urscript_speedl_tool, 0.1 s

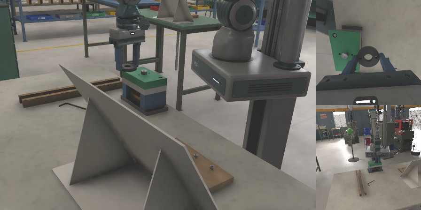R -89 310 1024, -1 100 -1, -72 -1 -70, 59. Base. Camera 1294, 1 40 92, 100 -3 0

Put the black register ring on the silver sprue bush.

speedl(in_tool([-0.022, -0.206, 0.010, 0.00, 0.03, 0.43]), a=5)
rq_move(146)
set_base([0.000, 0.000, 0.00])
